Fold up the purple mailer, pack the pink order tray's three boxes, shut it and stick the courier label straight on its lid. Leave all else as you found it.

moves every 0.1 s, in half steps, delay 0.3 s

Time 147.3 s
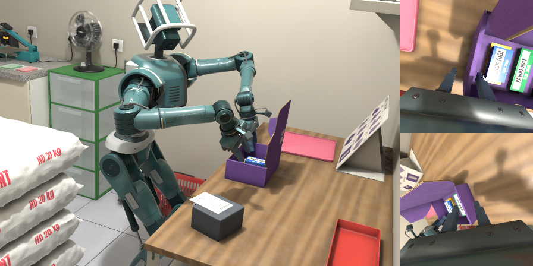C519 R554641601546580537451558435035e454607573 L575664676528595488461500408045e563587754

R500500500500500500500
hold
R500500500500500500465 L499500498500500500460
L500500500500500500460
L500502500500500500460
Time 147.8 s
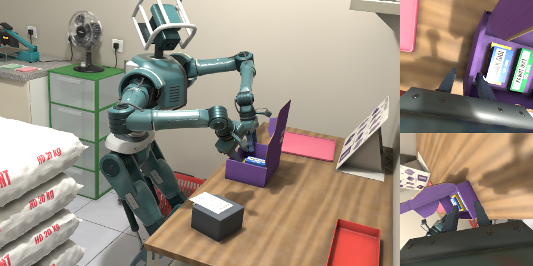C519 R551639598548574547450567446035e450607573 L575664676528595488462500408045e563587754

L500502500500502500467
L500500500
hold
hold
hold
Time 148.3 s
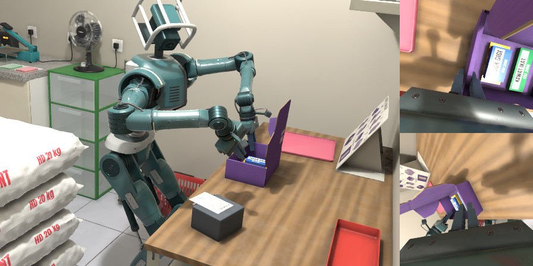C519 R551639598548574547450567446002e450607573 L575664676528595488461500408011e563587754

R505502497502500499500
R538506482513502499500 L500502500
R575510467526502499500
R592512461530502499500e596516506 L502504499
R590510467530502497500
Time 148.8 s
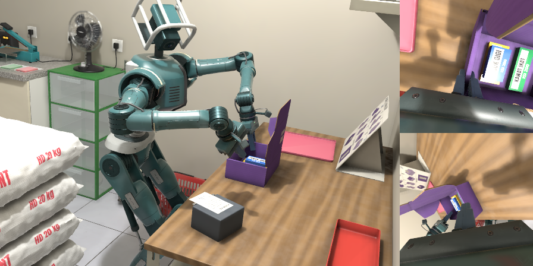C519 R553639597548573549450568447000e451607573 L575664676528595488461500408009e563587754

R578508501522502496500
R561512536514502498500
R535506548506502499500
R507504543
R475502532
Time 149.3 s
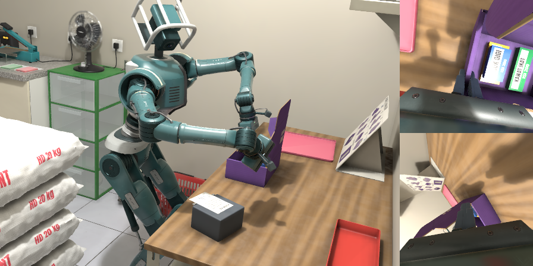C519 R576642593550558565450580467000e474612576 L575664676528595488461500408009e563587754

R453498517496500502500
R447492518490502502500
R453490526485506500500 L500504500500498500500
R462490537480508500500
R470492545478508501500
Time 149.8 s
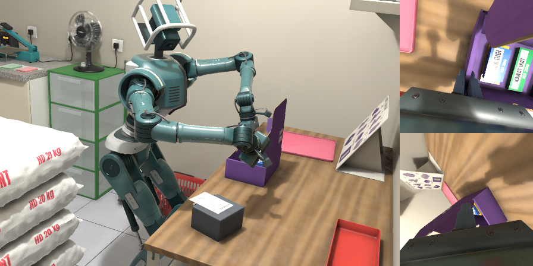C519 R571642602550559564449579466000e471613575 L575664676528595488460500408009e563587754

R483494548474510501500
R497500550469512499500
R509500549467510500500
R517500545467508500500
R521502541466508498500e553484504
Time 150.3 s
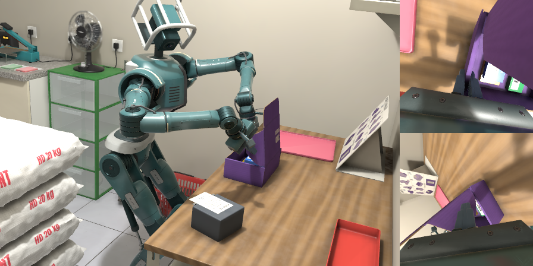C519 R563640612556571544446571455000e459608573 L575664676528595488460500408009e563587754

R524502537466508498500
R528500531466508498500
R534500526465506496500
R545502521465506496500
R552502518470504496500
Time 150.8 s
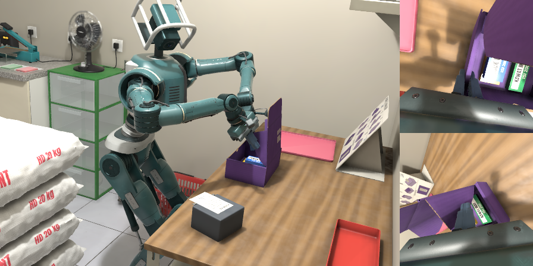C519 R568640623560579514442554439000e470605575 L575664676528595488461500408009e563587754

R549502510481502498500
R540502501
R523500498
hold
hold
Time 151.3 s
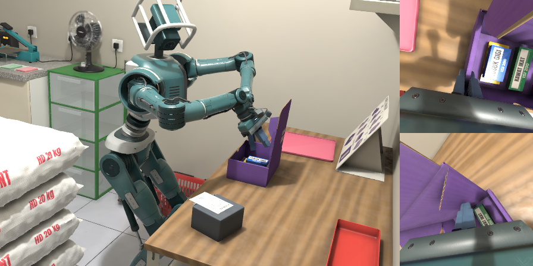C519 R579640628563577491441540430000e489603581 L575664676529595488462500408009e563587753

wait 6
R497502499
R473502495498494505500
R448502487497488512500
R441500477498484514500
R446500465499484516500
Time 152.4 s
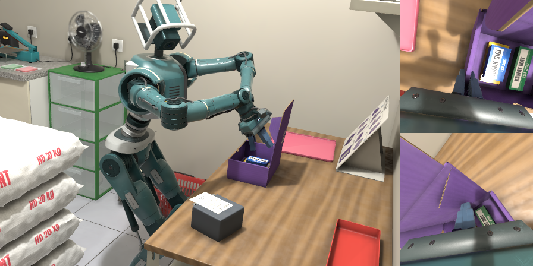C519 R581640628563577492441540430000e490603582 L575664676529595488462500408009e563587753

R455500450500484518500
R463498444500486518500
R471482467505502511500
R475464494511518504500
R477456507512526501500e491478500
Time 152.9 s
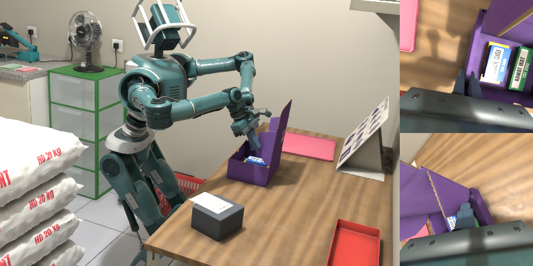C519 R567640619553585498447531421000e477602577 L575664676529595488462500408009e563587753

R479456507512526501500
R479456507512526501500
R481460507511524499500
R488476503506516499500
R496492500
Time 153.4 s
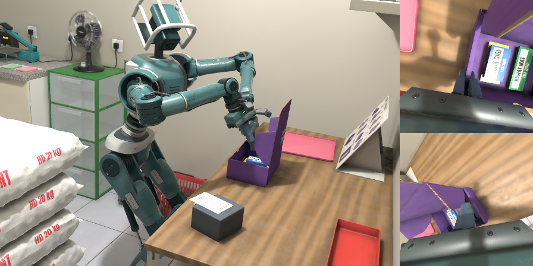C519 R560631616548587498435535432000e472598575 L575664676529595488461500408009e563587753

hold
hold
R518476509505514502540
R535450519510528502540
R542440524512532503540
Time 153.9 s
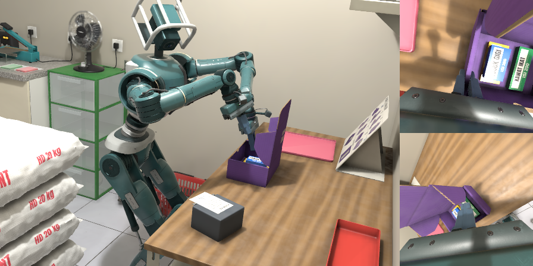C519 R557625617548587497427538443000e472596576 L575664676529595488461500408009e563587753

R540442523513532500540
R539442522513532500539
R539442522512532501500
R542444520512532501500
R548450517512532501500
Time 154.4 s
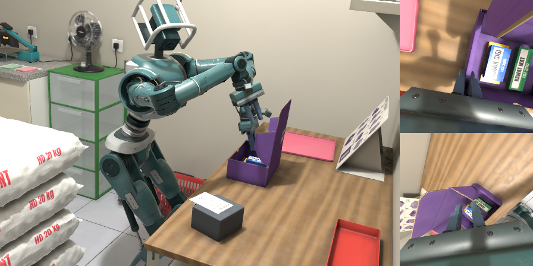C519 R564615621546589494417540461022e484590581 L575664676529595488461500408009e563587753

R555460514512532501500e548464546
R563468508510532502500
R572474504507532501500
R578482501507534501500
R581494500508534503500
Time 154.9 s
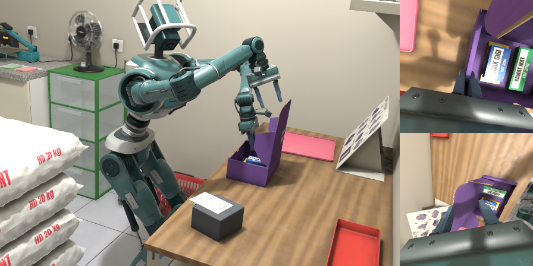C519 R578599627541591491409541497056e499580592 L575664676529595488461500408009e563587753

R577508499508530503500
R545536506506522504500
R508556512505512506500
R472544515506506508500
R448520522507502510500
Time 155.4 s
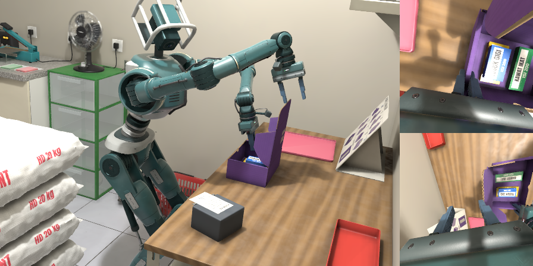C519 R598595628534593487412536529056e515575613 L575664676528595488461500408009e563587753

R438510527505500511500
R438516527507498515500
R439524526508498516500
R443530524506500517500e484502479
R450540521504500514500e481498478
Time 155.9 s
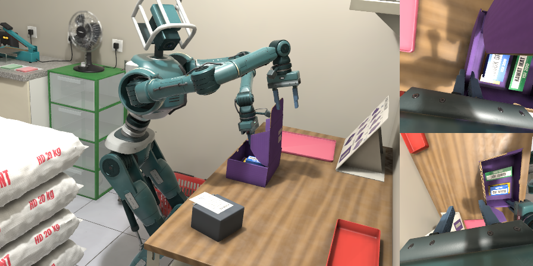C519 R590604633525596490411527537056e514579608 L575664676528595488461500408009e563587754

R461550516503500507500e482510475
R476564509
R491574504
R498570501
R500558500
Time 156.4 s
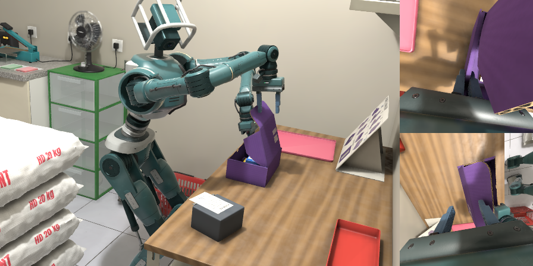C519 R575612640514599495408515537056e509580601 L575664676529595488461500408009e563587753

R500536500
hold
hold
L500500500500500500540
L498490501500500500540
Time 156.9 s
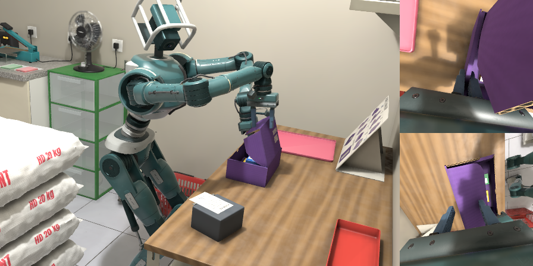C519 R573627641513599495408514537056e508587598 L575664676529595488461500408009e563587754

L488454508500500500540
L482426517498498501540e490454531
L492444530486498509540e494472562
L506478537476500515540e500506590
L519500540472500520532e502534598
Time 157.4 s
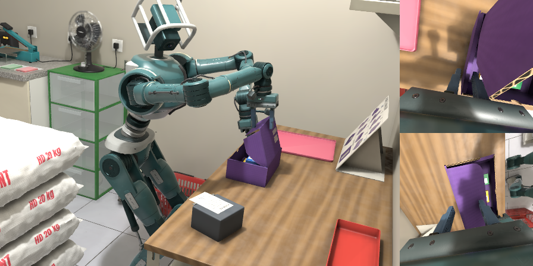C519 R573627641513599495408514537056e508587597 L574659677529595488461500408030e562585755

L522508534472500520500
R504504498 L531522519478500515500
L535534504488500508500
R504504498500500500500 L525538497495500503500
L508536498
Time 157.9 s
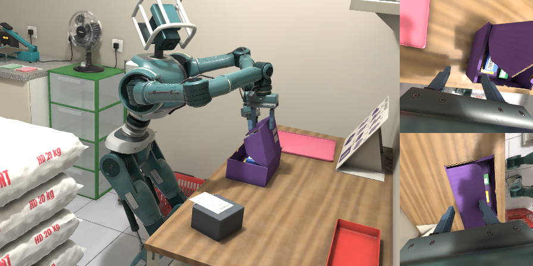C519 R573627641513599495408514537056e508587597 L575652685518594471463479410071e561587777

L500522500500500500500
L501520502
hold
hold
R496520511497500493500
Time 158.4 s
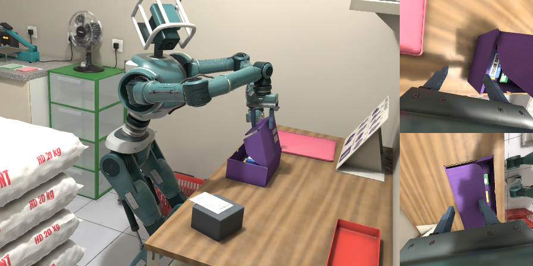C519 R573627641512599495408513537056e508587597 L580659687513591461464468413081e562593780

R486538522493502485500
R481546520493502481500
R479548516493500479500
R480556514491500480500
R479566512492498482500
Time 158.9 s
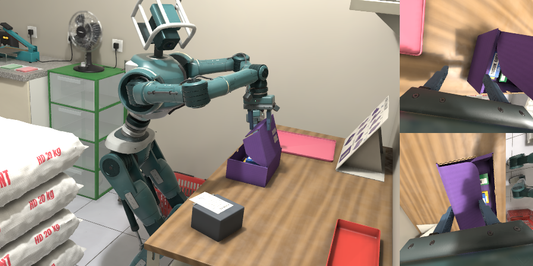C519 R571630642516599493409517537056e507588596 L580659686512591460464466413081e561594781

R485556507493500481500
R484554508494500487500
R476544511
R470530512502500504500
R467520515503500507500
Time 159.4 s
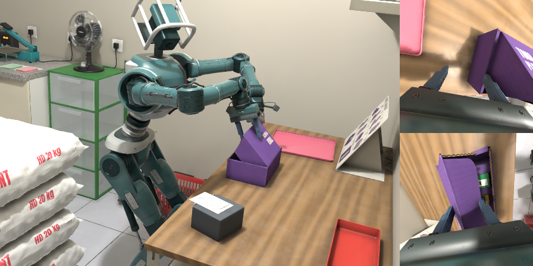C519 R564643647538591485416541535057e503592592 L580659686512591460464466413081e561594781

R469518514505500511500
R476528511508500516500
R485540507509500520500
R495540503507498515500
R498532501504498509500
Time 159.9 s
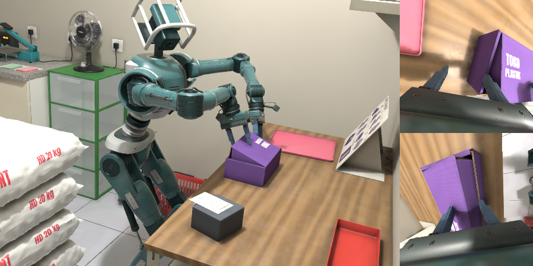C519 R557650650537591484416540535057e503596591 L580659686512591459464466413081e561594781

R500518500
R502502499 L501512506
R502470499e499476503 L505482515
R502436499 L511446524
R501420502 L511418524
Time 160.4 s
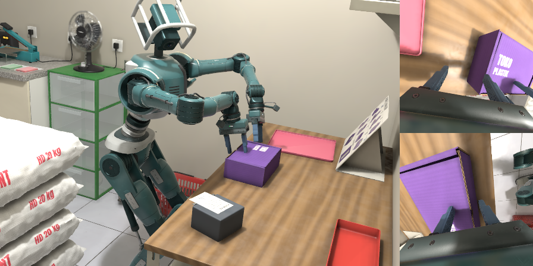C519 R554659651526596490411528537057e503600591 L580659686512591460464466413081e561594781

R500426500 L510422522
R500456500 L509454514
hold
R502500499 L500500500
hold
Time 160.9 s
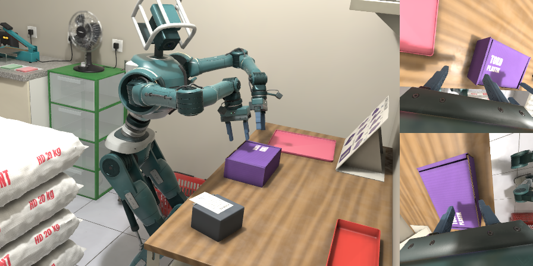C519 R554643651526596490411528537056e502592591 L583644692513592462464469412080e559588785

hold
hold
R483490464500498491484 L503498496499490512460e501496493
R465478426502496481500 L505496491498480523460
R459472411504496476500 L503494488498476525460
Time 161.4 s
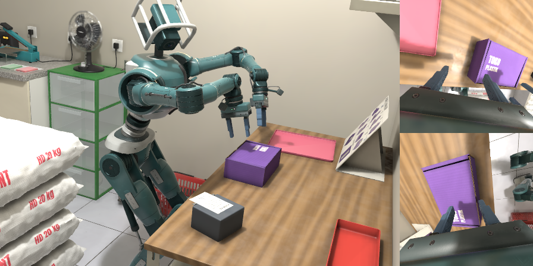C519 R554642651526596490411528537056e502591591 L583643692513592463464469412080e559587786

R461472412504494476500 L504496489498476525460
R460474415503494479500 L507496490497476526460
R459476413503496479500 L506494489497476526460
R459478413502496477500 L504494489497476526460
R457482412502494477500 L505494491497476526500
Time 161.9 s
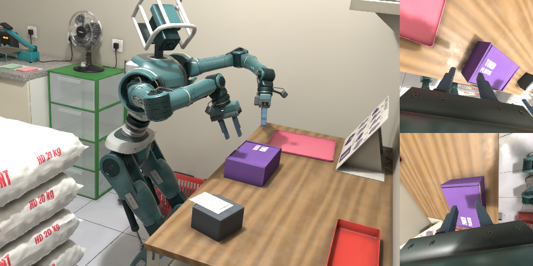C519 R545635630544590494416543534040e477595577 L584641690500592462489462408046e560588783

R457488412502494477500 L505494491498476525500
R457494412502496477500 L506494489498476525500
R454500411502496477500e374536548 L506494489497474526500e503504492
R454506411503494479500 L506494489497474526500
R454514416503494479500 L506494489497476526500
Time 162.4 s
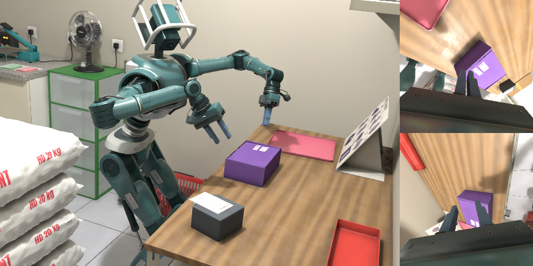C519 R534630606563578499426560531040e436604575 L585640687487590457520460410001e561590779

R452520416503496479500 L506494489497476526500
R452524416502496477500e439534553 L506492489498476525500
R452526416501494478500e459542544 L506492489498476525500
R453528418501494479500e476546533 L508494488497476526500
R454528420501496479500e488546526 L508494489497476526500
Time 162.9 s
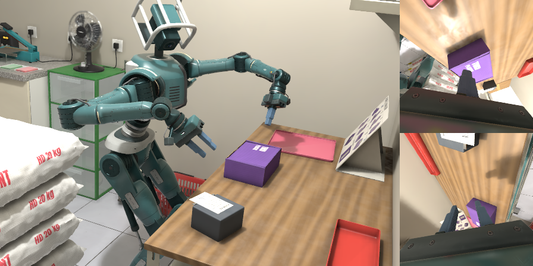C519 R521633582578563505439573531040e407612590 L587638684476583450550466420000e562592777

R454526420501496479500e498548519 L508492488497476526500
R454526420501494479500e511548508 L506492489498478523500
R457532421501494479500e520546500 L504496494498486514500
R464542428502496481500
R490564454501498488500 L500500500
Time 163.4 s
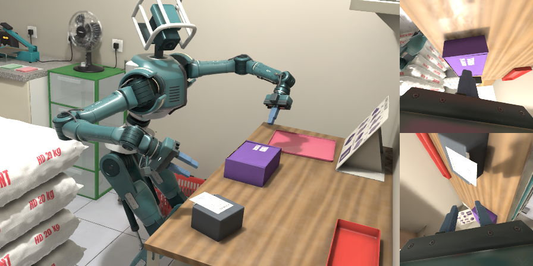C519 R510640561588546510453583531040e400625599 L589636681469575442572479434000e563595775

R515578480499498494500
R517552494
R506518499
hold
hold
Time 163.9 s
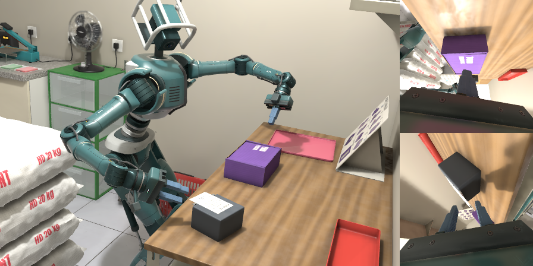C519 R504654546593532515465588531040e407635597 L589635680468573439577483439000e563595775

hold
hold
R500498500
hold
R500498500
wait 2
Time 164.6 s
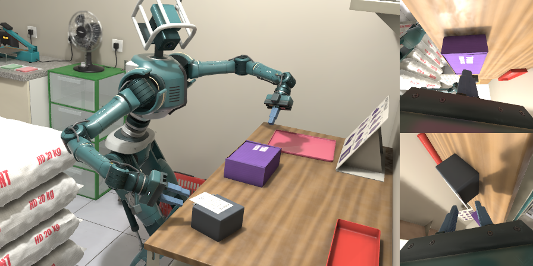C519 R505656546593532514465588531040e408636597 L589635680468573439577482439000e563595775

hold
R512500501
R526500503
R532500503
R530502504
R524498504
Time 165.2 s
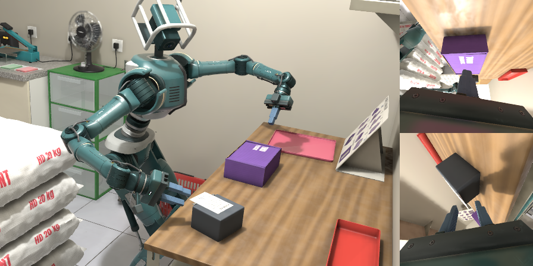C519 R507656546593533515464588530040e408636597 L589635680468573439577482439000e563595775

R519492502
R516490501
R514492502
hold
R503498501
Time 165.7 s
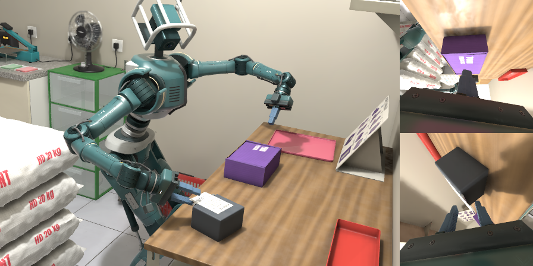C519 R514655547593533515464588530040e411635594 L589635680468573439577482439000e563595775

hold
hold
R499500498500500500460
hold
R500500500
hold
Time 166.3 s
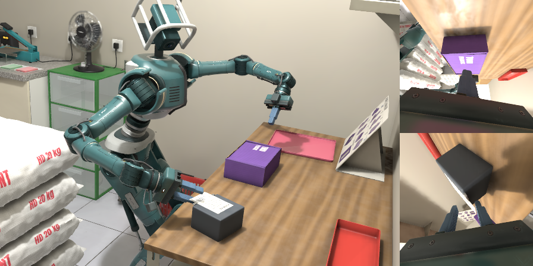C519 R516654547593533515465588530040e411634593 L589635680468573439577482439000e563595775

hold
hold
R498494501
R495468504e493496503
R491438509e488488503
